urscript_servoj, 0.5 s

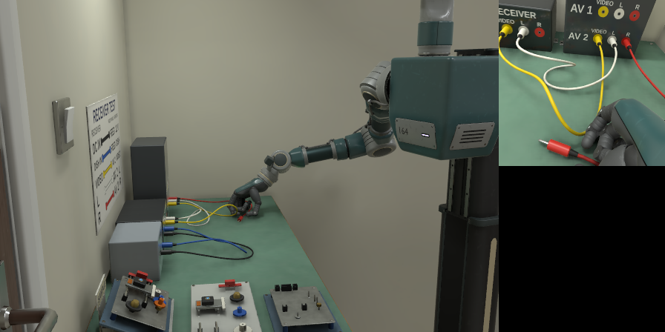R joints -44 43 37 97 78 -37 10, 333 -510 1, 26 39 -89, 83 -56 0, 9, tips 17 30 107, 18 64 108, 6 44 74, -10 40 66, -22 40 60. Torso joints 726. Base. Camera 834 922 495, -34 -92 -21, -94 35 -1
servoj([-0.7698, 0.7518, 0.6452, 1.6897, 1.3580, -0.6544, 0.1661])
rq_move(231)
set_thumb([0.017, 0.030, 0.107])
set_index([0.018, 0.064, 0.108])
set_middle([0.006, 0.044, 0.074])
set_ring([-0.010, 0.040, 0.066])
set_little([-0.022, 0.040, 0.060])
set_torso([0.726])
set_base([0.000, 0.000, 0.0000])

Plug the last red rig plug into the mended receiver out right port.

servoj([-0.7330, 0.7430, 0.5865, 1.7275, 1.2427, -0.6380, 0.2786])
set_middle([0.006, 0.043, 0.074])
set_little([-0.021, 0.040, 0.060])
set_base([0.000, 0.000, 0.0005])
